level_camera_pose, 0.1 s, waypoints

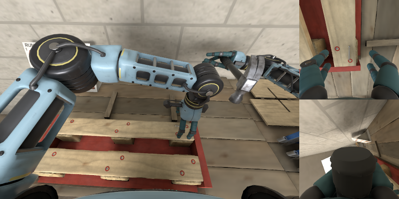R 282 265 476, -93 0 36, -12 95 -30, 0, tips 19 24 126, 19 32 141, -19 14 140, -19 -10 140. L 135 400 206, 0 100 0, 12 0 99, 94, tips 19 55 131, 19 -56 132, -19 -55 132, -19 55 132. Base. Head 0 50. Camera 518, 0 77 63, 100 0 0
R571566369407500536488595470000t500500500i500500500m500500500r500500500 L534600302500600500512500599094t500500500i500500500m500500500r500500500 B500500500 E500500

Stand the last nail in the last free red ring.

R571566369407501536488594467000t500531464i500442480m500492499 L534601302501600500513500599086t500494500i500506499m500506499r500494500
